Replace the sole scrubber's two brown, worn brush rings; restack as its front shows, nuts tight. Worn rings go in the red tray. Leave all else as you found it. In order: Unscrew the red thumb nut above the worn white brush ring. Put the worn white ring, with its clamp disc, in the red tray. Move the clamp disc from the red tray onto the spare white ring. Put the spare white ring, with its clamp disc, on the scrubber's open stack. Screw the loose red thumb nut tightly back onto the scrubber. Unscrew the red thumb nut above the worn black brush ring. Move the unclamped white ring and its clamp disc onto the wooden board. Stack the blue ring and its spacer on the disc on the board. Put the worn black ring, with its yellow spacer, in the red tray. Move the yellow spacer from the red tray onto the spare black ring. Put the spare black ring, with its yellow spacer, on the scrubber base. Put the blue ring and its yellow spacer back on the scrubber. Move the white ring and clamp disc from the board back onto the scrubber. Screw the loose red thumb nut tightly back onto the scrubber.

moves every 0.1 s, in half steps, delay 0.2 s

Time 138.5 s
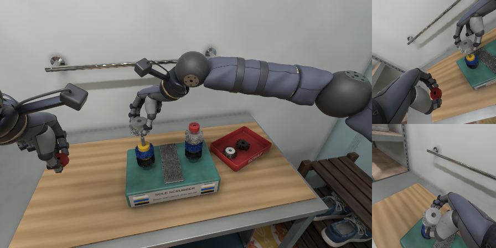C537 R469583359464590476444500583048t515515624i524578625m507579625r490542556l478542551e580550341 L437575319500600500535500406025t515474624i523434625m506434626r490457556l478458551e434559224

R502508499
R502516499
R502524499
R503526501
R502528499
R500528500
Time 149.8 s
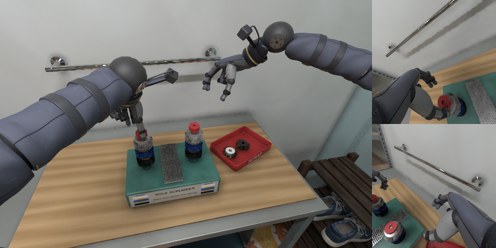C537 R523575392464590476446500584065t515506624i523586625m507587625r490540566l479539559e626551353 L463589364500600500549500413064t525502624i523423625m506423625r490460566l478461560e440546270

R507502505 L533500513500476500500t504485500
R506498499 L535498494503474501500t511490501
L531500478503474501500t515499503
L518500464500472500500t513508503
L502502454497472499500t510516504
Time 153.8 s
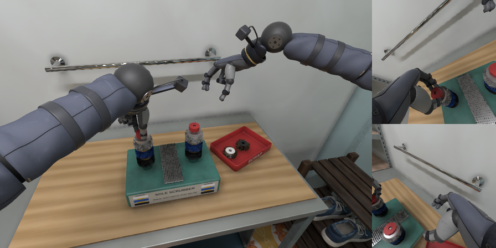C537 R523575393464590476446501584065t515506624i523586625m507587625r490540566l479539559e626551353 L469589359499600500533500406023t516474624i523435625m506436625r490460558l479460553e439547266

L500500500500578500500t501474491i498514495m500511495
L500500500500578500500t500474491r499498499l500499499
L500500500501576502500
L500500500501578502500t499473490
L500500500498578501500t499471489i498516495m500512495e513510540
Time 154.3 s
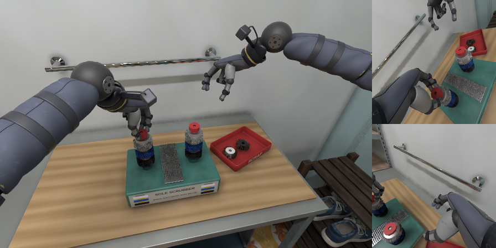C537 R523575393464590476446500584065t515506624i523586625m507587625r490540566l479539559e626551353 L469589359500600500463500407023t517474624i524435625m505437625r490458556l478458551e436552262

L500500500498578501500t499470489m500513495r500499500
L499500498500578500500t498469488i498518494m500513494
L499500498500578500500t497469488
L501498497501570502500t495470489e531496558
L501498497501542502500t494471489m501512495
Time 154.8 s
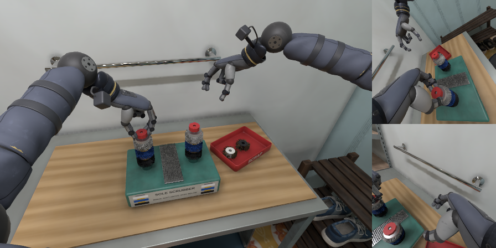C537 R523575393464590476446501584065t515506624i523586625m507587625r490540566l479539559e626551353 L469589359500600500411500454022t520473624i524434626m505437625r490457556l478458551e440556273

hold
Lt491472489i497517494m501510495
Lt490472489m500510495
Lt489473490m500510496
hold
hold
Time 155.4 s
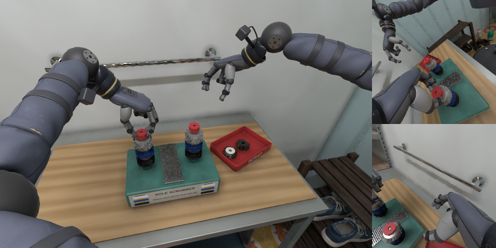C537 R523575393464590476446501584065t515506624i523586625m507587625r490540566l479539559e626551353 L469589360500600501403500477022t521473624i523434626m505438625r490457556l478458551e444556280

Lt495482495i499512497m501507497
Lt498496499i500503499m500502499
Lt500501500i500499500m500499500
Lt499502500i500498500m500497500
Lt499503500i500497500m500496500
Lt499505500i500496500m500493500r500500501l500500501
Lt497503500i500496500m501493500r500502503l500501504
Lt496501500i500499500r500501503l501503504
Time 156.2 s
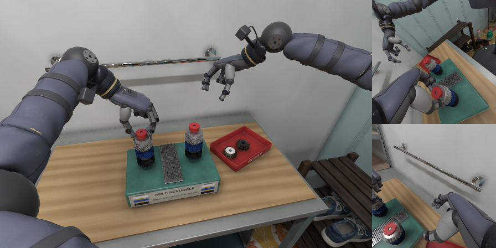C537 R523575393464590476446501584065t515506624i523586625m507587625r490540566l479539559e626551353 L469589359500600501402500478029t521476624i523430626m505434625r490457556l478458551e444556281

Lt496500500m501498500r500502506l500501504
Lt497499500m501500500l500500502
Lr500500504l500500502
Lr500500502
Lt499500500r500500502l501500502
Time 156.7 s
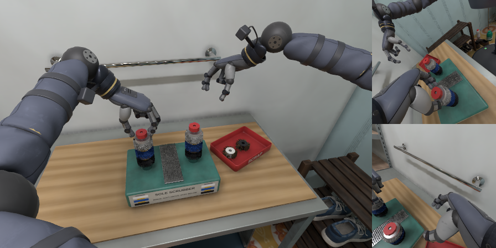C537 R523575393464590476446501584065t515506624i523586625m507587625r490540566l479539559e626551353 L469589359500600501402500478035t516478624i523428626m506428625r490459563l478460556e444556280

L500496500t499506500i500494500m500494500
L500488500t500515500i500486500m500486500r500500502l500500502
L499474498t500517500i500483500m500483500
L494458492500496500500
L486452480500488500500l501500501
L471462463500476500500
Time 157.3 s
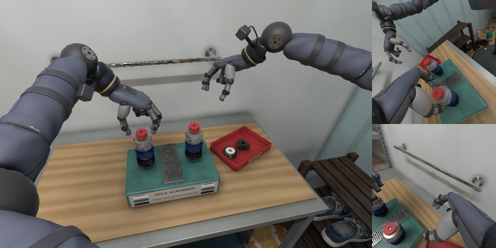C537 R523575393464590476446501584065t515506624i523586625m507587625r490540566l479539559e626551353 L469587359500600501402500478058t515490625i523416626m506416625r490459566l478460559e444555281

L460472450500468500500
L455478444500464500500e466494421
L455480444499464498500
L456480446499464498500
L456482446500464500500
